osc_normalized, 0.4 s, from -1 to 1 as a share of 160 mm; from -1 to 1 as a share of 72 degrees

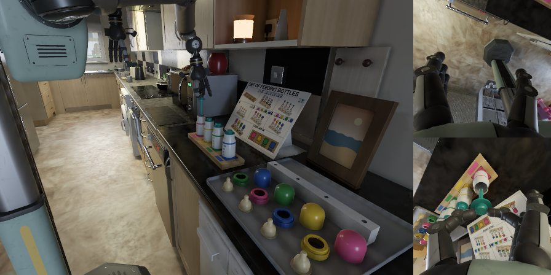R 613 15 1129, 8 -11 -99, 82 57 0, 17, tips 0 -19 129, 23 85 142, 0 15 131, -23 84 143. L 364 321 1299, 0 1 -100, 0 -100 -1, 126, tips 0 76 145, 23 -74 147, 0 -74 147, -23 -74 147. Base. Camera -18 -794 1331, 59 72 -37, 77 -63 0

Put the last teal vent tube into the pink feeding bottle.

[-0.002, 0.002, -0.034, 0.000, 0.000, 0.000, 0.96, 0.000, 0.000, 0.000, 0.000, 0.000, 0.000, 0.000, 0.000, 0.000, 0.000, 0.000, 0.000, 0.000, -0.002, 0.000, 0.000, 0.000, 0.000, -1.00, 0.000, 0.000, 0.000, 0.000, 0.000, 0.000, 0.000, 0.000, 0.000, 0.000, 0.000, 0.000, 0.000, 0.000, 0.000]
